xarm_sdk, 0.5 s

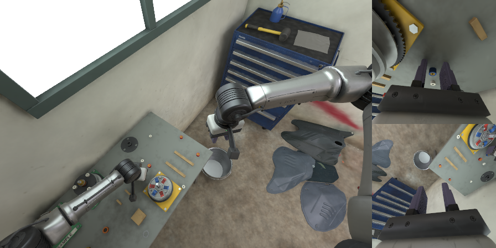R 399 -231 348, 0 0 -100, 16 99 0, 35. L 488 102 22, 12 -7 -99, 50 87 0, 30. Base. Head -24 59. Camera 222 -28 824, 47 -21 -85, -41 -91 0
right.set_servo_cartesian([399.5, -230.6, 347.6, 179.7, 0.2, 170.5])
right.set_gripper_position(318)
left.set_servo_cartesian([488.2, 102.4, 21.9, 179.8, 7.9, 149.9])
left.set_gripper_position(273)
base.move(0.0, 0.0, 0.0)
head.move(-24.0, 58.7)

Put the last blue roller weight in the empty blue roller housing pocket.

right.set_servo_cartesian([399.4, -230.3, 347.4, 179.7, 0.2, 170.5])
left.set_servo_cartesian([488.6, 102.8, 15.5, 179.8, 7.9, 149.9])
left.set_gripper_position(137)
base.move(-0.1, -0.1, 0.0)
